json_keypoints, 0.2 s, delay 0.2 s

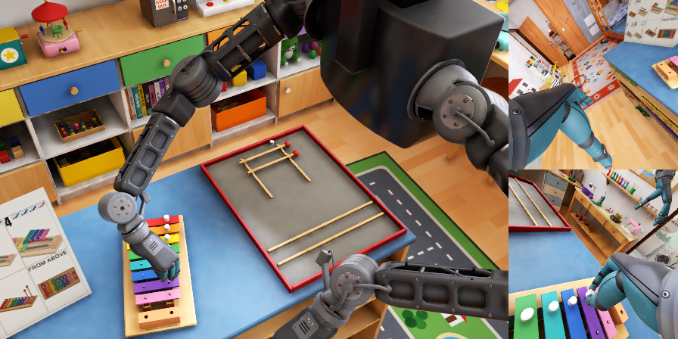R 525 -69 76, -1 3 -100, -43 90 3, 2, tips 15 35 124, 16 58 125, 7 45 62, -10 42 56. L 429 319 239, 0 0 -100, -100 0 0, 96, tips 15 12 123, 21 -106 124, 4 -106 125, -13 -107 122. Camera 716 664 1171, -36 -61 -71, -86 50 1
{"right": {"points": [526.6, -72.6, 195.4, 529.9, -79.0, 75.2, 520.5, -59.2, 75.9], "thumb": [15.1, 34.5, 124.3], "index": [15.8, 57.8, 125.3], "middle": [6.8, 45.1, 62.3], "ring": [-10.0, 42.5, 55.9]}, "left": {"points": [428.9, 318.5, 358.6, 370.7, 318.6, 238.7, 486.7, 318.7, 238.5], "thumb": [15.1, 12.0, 123.1], "index": [21.1, -105.6, 124.2], "middle": [4.0, -106.2, 125.3], "ring": [-12.5, -106.9, 121.5]}}

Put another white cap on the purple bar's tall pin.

{"right": {"points": [526.6, -72.4, 193.3, 530.4, -78.4, 73.1, 521.7, -60.1, 73.6], "thumb": [16.1, 47.4, 119.7], "index": [17.8, 44.5, 120.6], "middle": [6.7, 44.5, 62.9], "ring": [-10.0, 42.5, 55.8]}, "left": {"points": [429.1, 318.5, 358.9, 370.9, 318.5, 239.0, 486.9, 318.6, 238.8]}}
